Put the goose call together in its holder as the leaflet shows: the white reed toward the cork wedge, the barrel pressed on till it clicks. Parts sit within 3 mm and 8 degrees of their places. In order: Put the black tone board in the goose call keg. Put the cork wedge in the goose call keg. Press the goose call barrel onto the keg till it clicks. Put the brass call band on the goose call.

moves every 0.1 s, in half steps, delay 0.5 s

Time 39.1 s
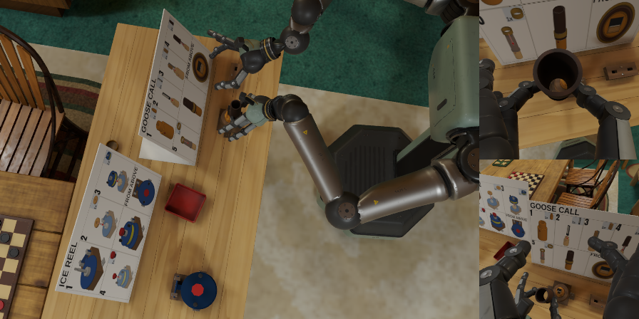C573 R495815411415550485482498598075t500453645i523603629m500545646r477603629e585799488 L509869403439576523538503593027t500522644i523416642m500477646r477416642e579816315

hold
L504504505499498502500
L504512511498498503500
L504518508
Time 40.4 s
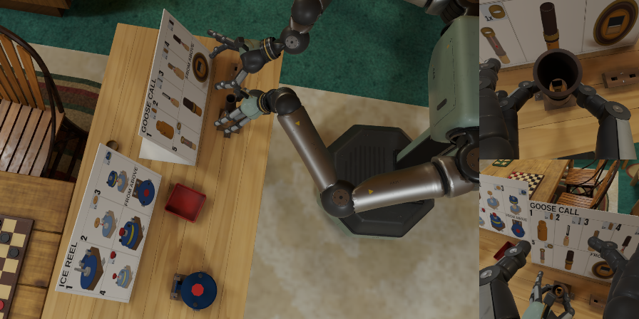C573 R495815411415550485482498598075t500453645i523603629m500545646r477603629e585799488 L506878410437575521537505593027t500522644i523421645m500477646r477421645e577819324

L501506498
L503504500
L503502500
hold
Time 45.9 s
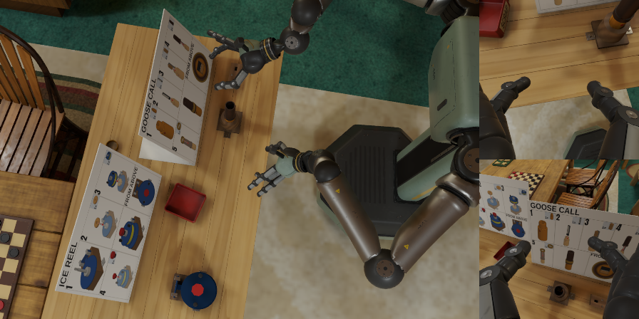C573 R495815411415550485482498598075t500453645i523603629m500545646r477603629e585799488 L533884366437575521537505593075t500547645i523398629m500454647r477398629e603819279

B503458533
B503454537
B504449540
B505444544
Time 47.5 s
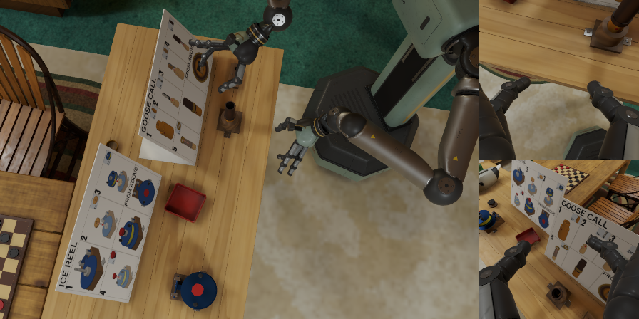C573 R492815408430550449441498581075t500453645i523603629m500545646r477603629e540799516 L546884384434575491493505600075t500547645i523398629m500454647r477398629e647819336

B506435552
B506436551
B505440548
B504444544
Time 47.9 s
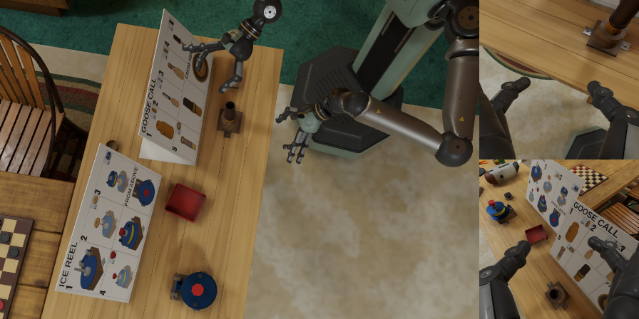C573 R491815406439550438428498569075t500453645i523603629m500545646r477603629e520799522 L549884392437575480475505597075t500547645i523398629m500454647r477398629e656819363

B504449540
B504454537
B503459533
B502464529
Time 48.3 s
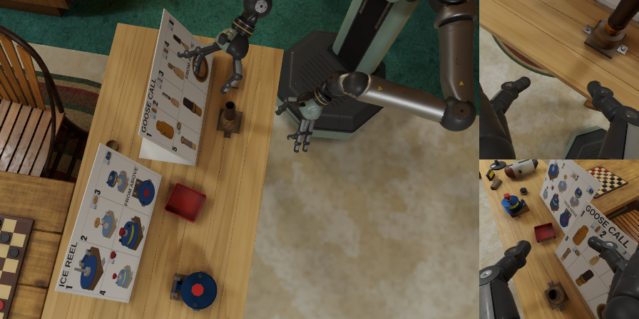C573 R491815405450550429418498557075t500453645i523603629m500545646r477603629e501799523 L550884400441575470460505592075t500547645i523398629m500454647r477398629e661819389

B502470524
B502475519
B501482514
B500488510
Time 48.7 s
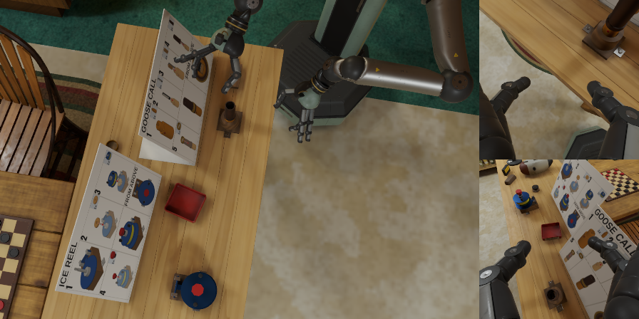C573 R491815404460550423411498546075t500453645i523603629m500545646r477603629e486799522 L550884406445575463449505586075t500547645i523398629m500454647r477398629e662819409

B500494505
B500496503
B500492506
B501484512
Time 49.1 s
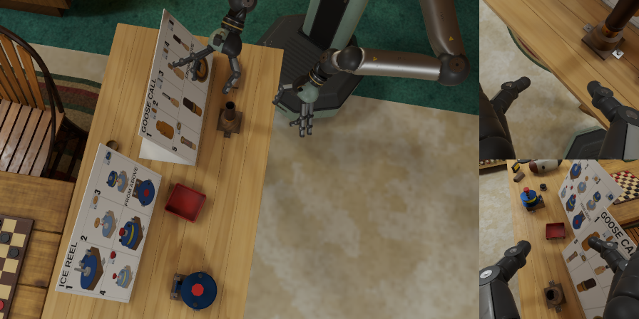C573 R491815403465550420408498539075t500453645i523603629m500545646r477603629e477799521 L550884410448575459443505582075t500547645i523398629m500454647r477398629e661819421

B502476518
B502468523
B503461529
B503455535
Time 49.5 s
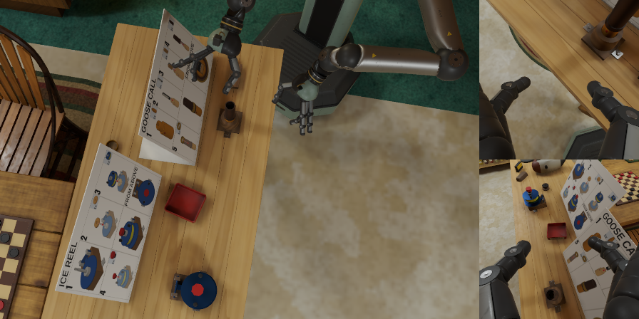C573 R491815403467550420407498537075t500453645i523603629m500545646r477603629e474799520 L550884411449575458441505581075t500547645i523398629m500454647r477398629e660819424

B504449539
B505444542
B506440545
B506436549
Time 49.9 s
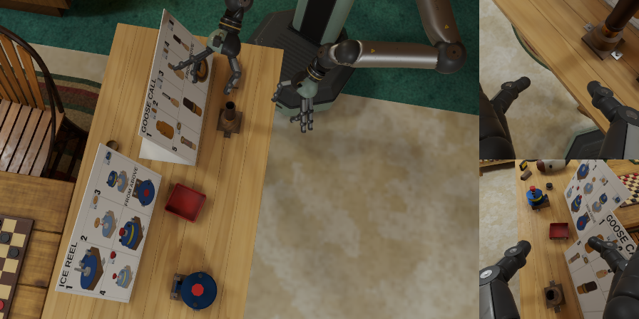C573 R491815402472550418405498531075t500453645i523603629m500545646r477603629e465799519 L549884414451575455436505577075t500547645i523398629m500454647r477398629e657819436

B506433551
B506430553
B506430553
B507428554
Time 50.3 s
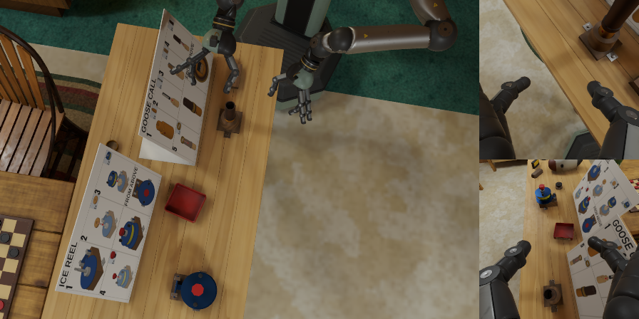C573 R491815402481550415402498521075t500453645i523603629m500545646r477603629e454799515 L547884419456575450429505570075t500547645i523398629m500454647r477398629e653819451

B507429554
B507431553
B506432552
B506435550
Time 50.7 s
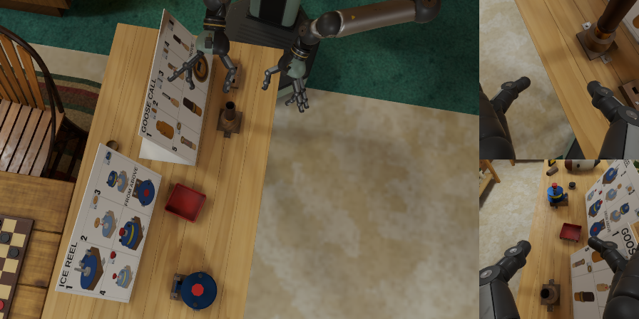C573 R489815401494550414400498506075t500453645i523603629m500545646r477603629e437799507 L542884427465575444419505558075t500547645i523398629m500454647r477398629e643819474

B505439547
B505443543
B504448539
B504455534
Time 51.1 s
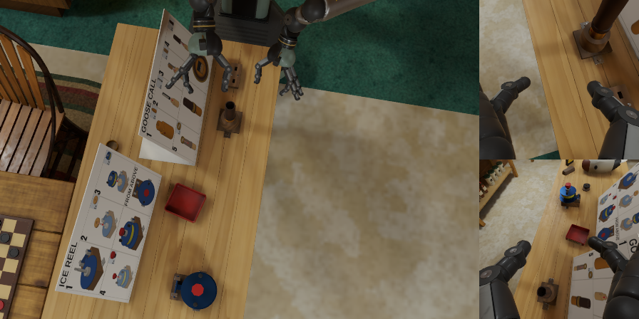C573 R489815399508550414401498490075t500453645i523603629m500545646r477603629e419799496 L537884434474575439410505544075t500547645i523398629m500454647r477398629e629819497

B503460531
B502467526
B502474520
B501482513
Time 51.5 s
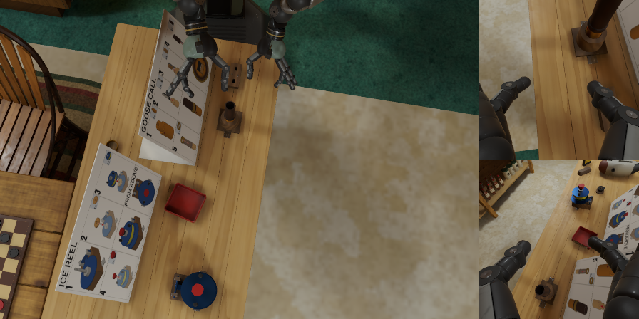C573 R489815398520550416403498476075t500453645i523603629m500545646r477603629e406799484 L531884439483575436405505531075t500547645i523398629m500454647r477398629e613819515

B500489508
hold
hold
hold
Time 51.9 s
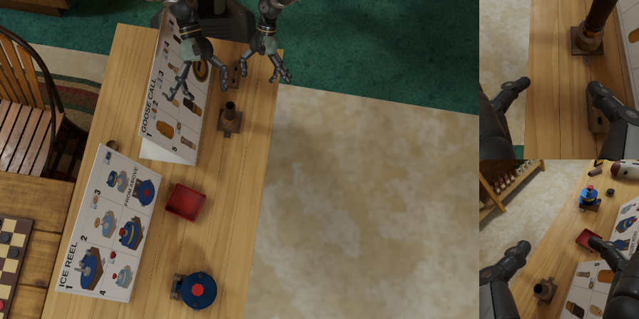C573 R488815397528550418406498467075t500453645i523603629m500545646r477603629e398799475 L527884442490575435402505522075t500547645i523398629m500454647r477398629e601819525

hold
hold
hold
hold
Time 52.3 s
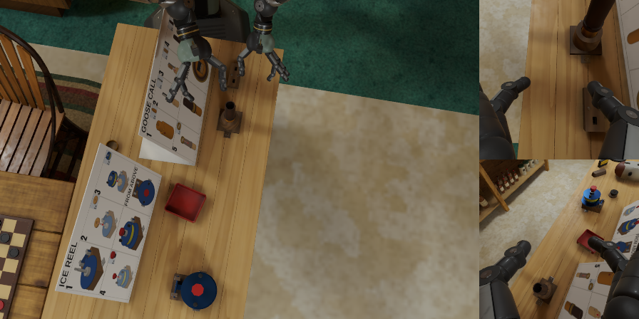C573 R488815397531550419407499464075t500453645i523603629m500545646r477603629e396799472 L525884443491575434402505519075t500547645i523398629m500454647r477398629e598819528

hold
R482502504500502497500t500501500m500499500
R460506502501504496500t500504500m500495500
R432510503503506492500t500505500
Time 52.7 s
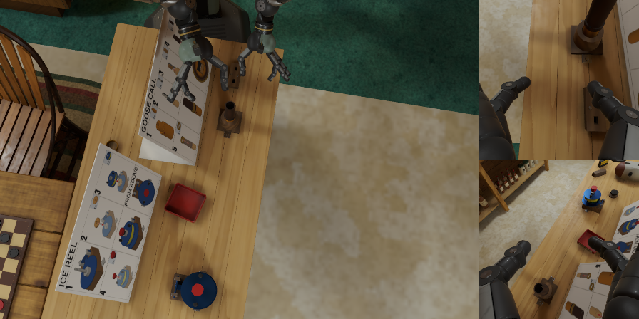C573 R489815397530550419407498464075t500453645i523603629m500545646r477603629e396799472 L526884443491575434402505519075t500547645i523398629m500454647r477398629e598819528

R412514503503508490500m500495500
R398518502503508490500t500501500
R392520503503508490500t500506499i500498501m500489499r500498501
R392524503503510490500t500502500i500499500m500499500r500500499
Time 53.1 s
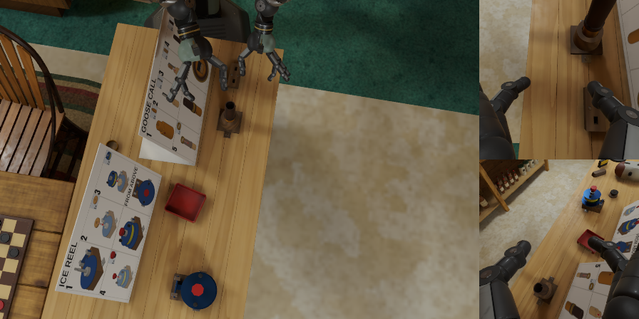C573 R488815397530550419407499465075t500453645i523603629m500545646r477603629e395800472 L526884443491575434402505519075t500547645i523398629m500454647r477398629e598819528

R394528500504510491500t500506499i500499500m500492499r500499500
R395532495506510495500t500499500i500502498m500504500r500502498
R396534494507510498500t500499500i500501499r500501500
R400540492507512500500i500501500m500505501
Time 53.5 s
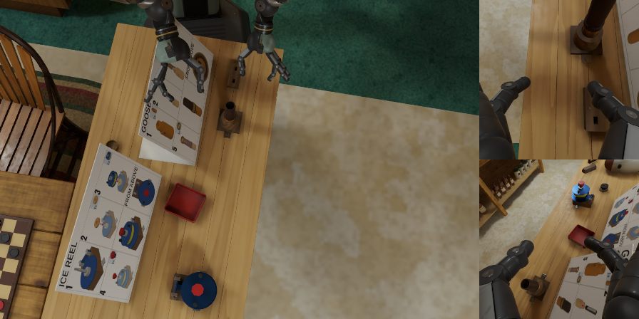C573 R467819397529549418405507470065t500457645i523603629m500540646r477602629e374805478 L526884443491575434402505519075t500547645i523398629m500454647r477398629e598819528

R401544487509512504500i500501500
R407552484511510509500
R412556483510510510500
R419566481513512513500
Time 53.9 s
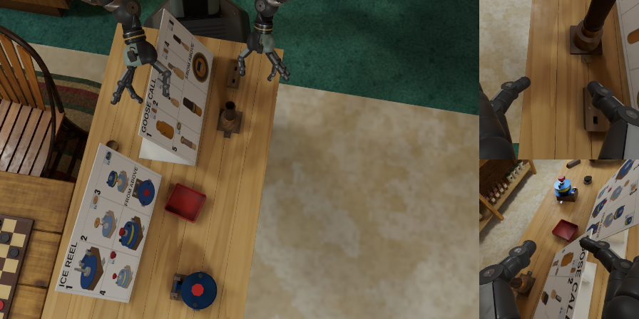C573 R447825397526550418403513477056t500461644i523601630m500534646r477601630e362809485 L526884443491575434402505519075t500547645i523398629m500454647r477398629e598819528

R426572481516514512500r500500499
R444584485517518511500
R457594490516522509500r500501499
R472600494517524508500r500504496
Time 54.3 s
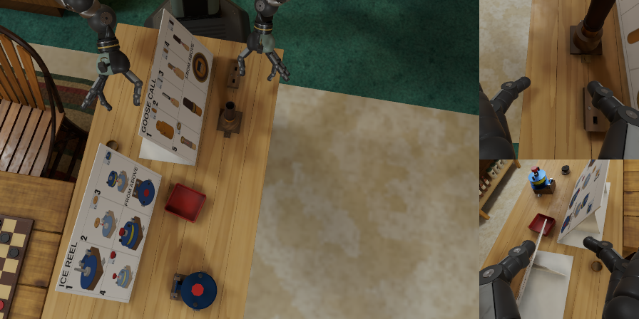C573 R426835394518556419402511486063t500459645i523603629m500539647r477602629e352811493 L526884443491575434402505519075t500547645i523398629m500454647r477398629e598819528

R487602497516524505500r500504496
R500604503518526503500
R509604504517528501500r500502498
R515596507514526501500
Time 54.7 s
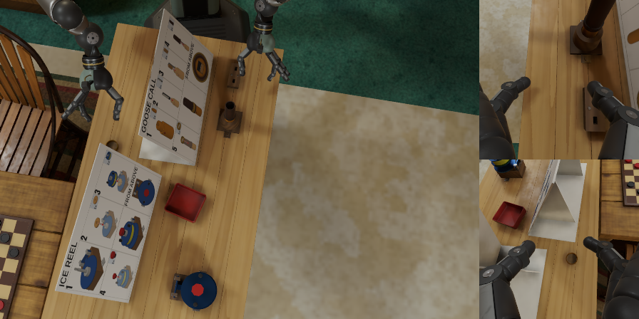C573 R409852389505566425400504497063t500459645i523603629m500540647r477600631e351814494 L526884443491575434402505519075t500547645i523398629m500454647r477398629e598819528

R517586508513522500500
R515562507510516500500
R508538506506512499500
R504516505
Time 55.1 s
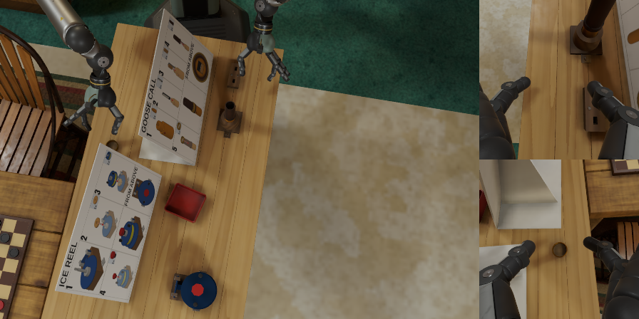C573 R405875388489575435401499516063t500459645i523603629m500540647r477600632e359820489 L526884443491575434402505519075t500547645i523398629m500454647r477398629e598819528

hold
hold
hold
hold
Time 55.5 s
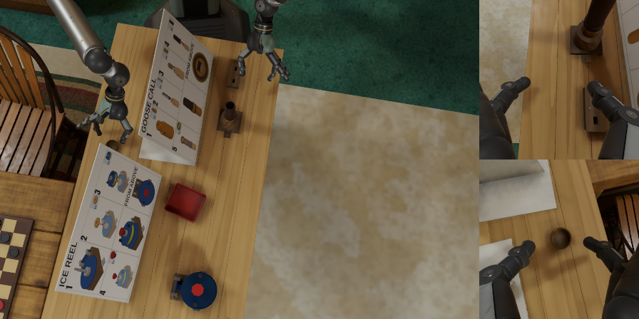C573 R408894389479581446405497532063t500459645i523603629m500540647r477599632e371826484 L526884443491575434402505519075t500547645i523398629m500454647r477398629e598819528

hold
R495512496
R492524494
R489534491502500501500
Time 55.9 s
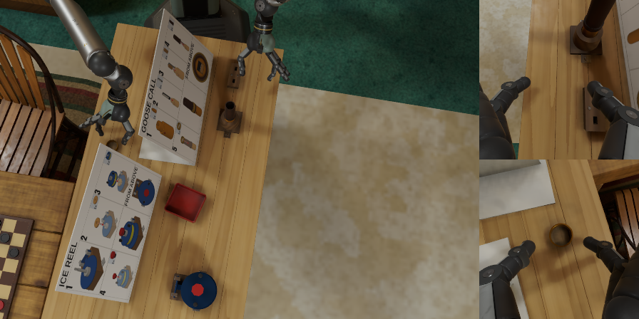C573 R409896389478582447406497534063t500459645i523603629m500540647r477599632e373827483 L526884443491575434402505519075t500547645i523398629m500454647r477398629e598819528

R489536489
R490532490
R494522495
R498510499
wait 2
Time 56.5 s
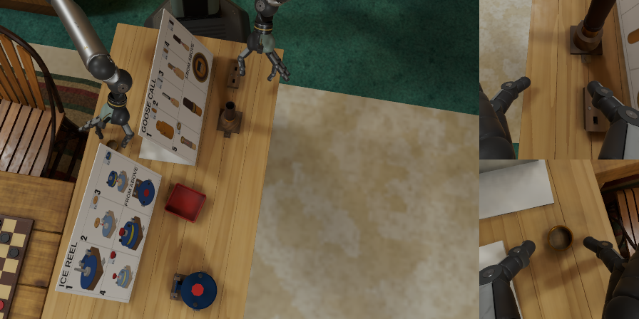C573 R407901388478582447406497534063t500459645i523603629m500540647r477599632e374829483 L526884443491575434402505519075t500547645i523398629m500454647r477398629e598819528

hold
hold
hold
hold
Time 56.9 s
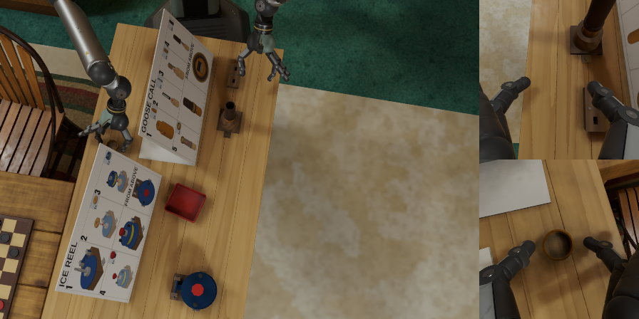C573 R406906386478582447406497534063t500459645i523603629m500540647r477599632e375830483 L526884443491575434402505519075t500547645i523398629m500454647r477398629e598819528

R500500503t500499501
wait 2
Rt500503500m500496500
Rt500505500m500495500
Rm500495500
Rt500505500m500495500
Rt500505500m500495500
Rt500505500m500495500
Rt500505500m500495500
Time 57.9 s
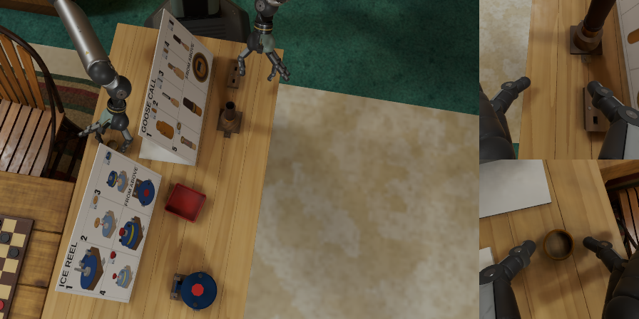C573 R406906386478582447406497534061t500460645i523603629m500538647r477599632e375830483 L526884443491575434402505519075t500547645i523398629m500454647r477398629e598819528

Rt500505500m500494500
Rt500506500m500494500
Rm500494500
Rt500506500m500494500
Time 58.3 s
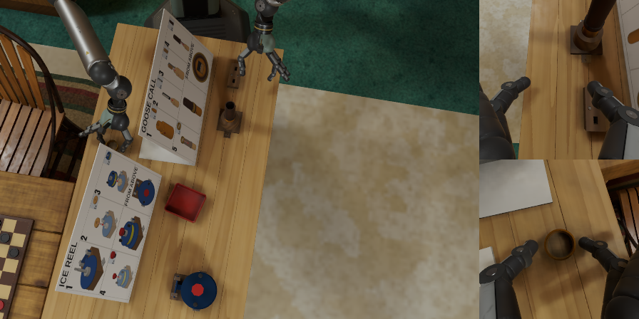C573 R407906386478582447406497534052t500463645i523603629m500532647r477599632e375830483 L526884443491575434402505519075t500547645i523398629m500454647r477398629e598819528

Rt500506500m500494500
Rt500502499m500498499
Rt500507498i500498501m500489497r500502498
Rt500513496i500495504m500481493r500499501
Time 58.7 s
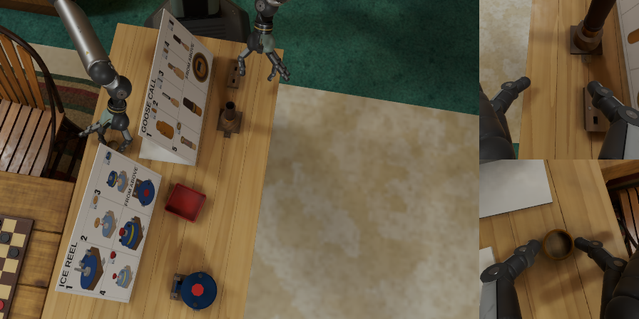C573 R407906386478582447406497534042t500467645i523603629m500526647r477599632e375830483 L526884443491575434402505519075t500547645i523398629m500454647r477398629e598819528

Rt500517495i500494505m500476491r500495504
R498490503i500494505m500478491r500494505
R498472503t500517495i500494505m500477491r500493505
R500446500497498500500t500514497i500494505m500480493r500494504
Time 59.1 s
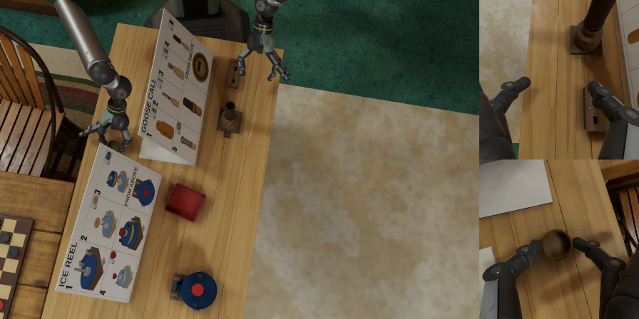C573 R407906386478582447406497534038t500469646i523603629m500524647r477599632e375830483 L526884443491575434402505519075t500547645i523398629m500454647r477398629e598819528

R500424503496494499500t500509498i500493505m500487496r500495503
R498406506491488496500t500507499i500493504m500489497r500495503e457476513
R498398509486480492500t500508498i500496503m500488496r500494503
R497394510481476488500t500510498i500496502m500485495r500494503
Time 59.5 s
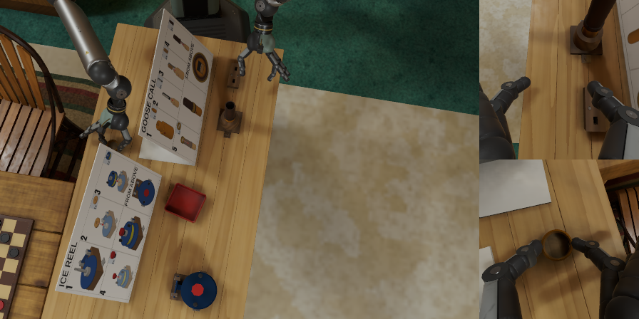C573 R406905386478582447406497534035t500470645i523596634m500522646r477595636e375830483 L526884443491575434402505519075t500547645i523398629m500454647r477398629e598819528

R498390509480472487500t500512497i500495503m500483494r500495503
R504392508480470487500t500513497i500498501m500481493r500495503
R514390508479470489500t500515496i500497501m500479492r500495502
R525392509479470489500t500513497i500498501m500481493r500498501
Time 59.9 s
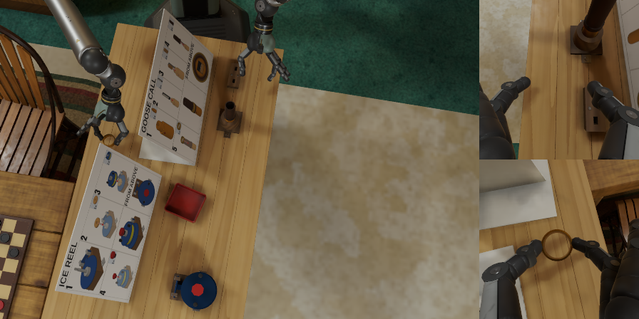C573 R406888386483579442404500528036t500470645i523588640m500523647r477588640e369825484 L526884443491575434402505519075t500547645i523398629m500454647r477398629e598819528

R537394508480470490500t500511497i500497501m500483494r500499500
R550400508483472492500t500513497i500496502m500481493r500498500
R562406507486476495500t500511497m500483494r500498501
R574414506488478496500t500507499i500496502m500489497r500498501
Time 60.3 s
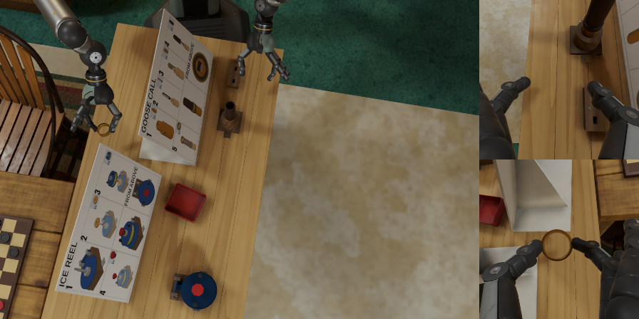C573 R408862388506569428401513503035t500470645i523585642m500523647r477581644e351817495 L526884443491575434402505519075t500547645i523398629m500454647r477398629e598819528

R584424506490480497500
R591434507493484500500
R598442507494488501500
R605456508498490503500
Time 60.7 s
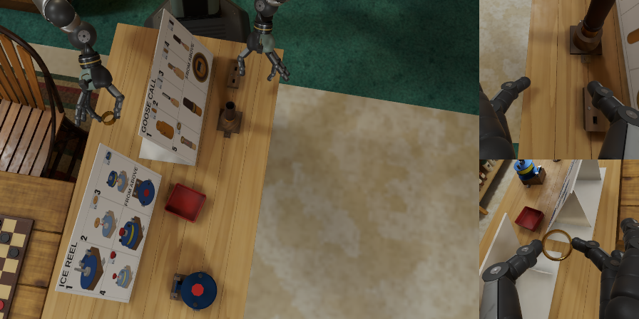C573 R417843389524559423403517483035t500470645i523581644m500523647r477578645e347814498 L526884443491575434402505519075t500547645i523398629m500454647r477398629e598819528

R610470511501490506500
R610488514504492508500
R607510519507494510500
R601532522510496513500
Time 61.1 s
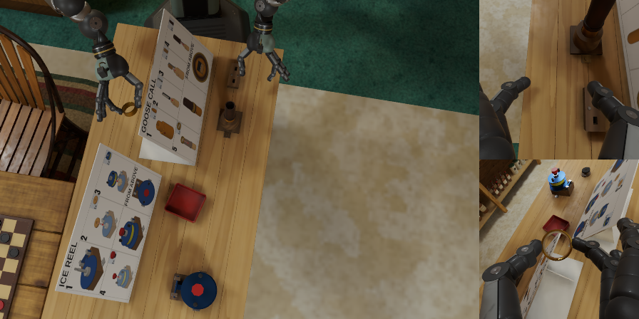C573 R435827390535554423406516469036t500470645i523578645m500523647r477577645e353810492 L526884443491575434402505519075t500547645i523398629m500454647r477398629e598819528

R595554525513498515500
R582568525513500515500
R571580526515500517500
R559590528517502518500
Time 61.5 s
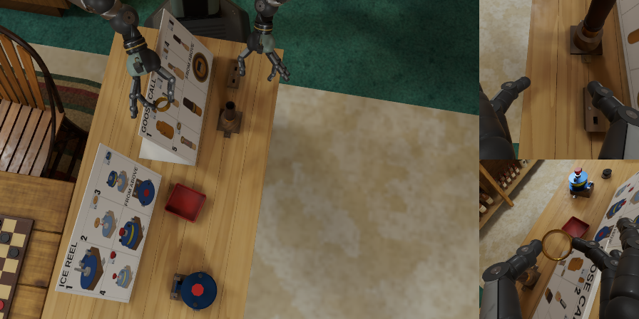C573 R459823392537557426408512463036t500470645i523578645m500523647r477577645e368805481 L526884443491575434402505519075t500547645i523398629m500454647r477398629e598819528

R551592529518502516500t500509498m500488496
R550590531516502515500t500508498
R552582530515502514500t500509498e578506497
R557568534510502510500t500508498e579502502
